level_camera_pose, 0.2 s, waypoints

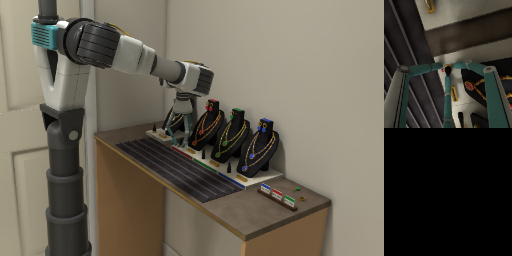R -18 694 1830, 0 100 1, 99 0 -13, 30, tips 0 -21 199, 19 11 199, -18 11 199. Base. Camera 722, 1 32 95, 100 -4 0
R495673708500600501599500487030t500500500i500500500m500500500 B500500500

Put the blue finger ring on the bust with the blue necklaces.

R495664708499600501599501488030m501500500
